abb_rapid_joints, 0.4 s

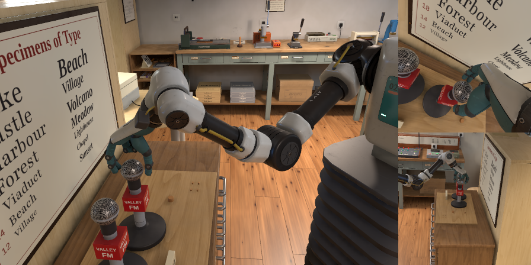R joints 55 -9 72 -30 -97 32, 637 -221 213, 0 1 -100, 79 -62 0, 66, tips 15 6 124, 24 87 125, 6 87 125, -10 40 62, -21 39 58. Torso joints 433. Base. Camera 717 385 597, -35 -82 -45, -92 40 -3
MoveAbsJ [55.5,-9.0,71.9,-29.9,-97.2,32.3], vmax, fine, tool0;
g_MoveTo 65.6;
Set_thumb [15.3,6.4,124.2];
Set_index [23.9,86.8,124.9];
Set_middle [6.3,87.3,125.1];
Set_ring [-9.6,40.2,62.3];
Set_little [-21.1,38.8,57.6];
Set_torso [432.5];
Set_base [0.0,0.0,0.0];

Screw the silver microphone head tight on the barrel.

MoveAbsJ [54.8,2.5,80.2,12.2,-98.8,-12.2], vmax, fine, tool0;
g_MoveTo 62.9;
Set_thumb [15.3,9.5,124.5];
Set_index [23.6,83.8,125.3];
Set_middle [6.3,83.9,125.1];
Set_ring [-9.6,40.5,65.6];
Set_little [-21.2,38.9,59.2];
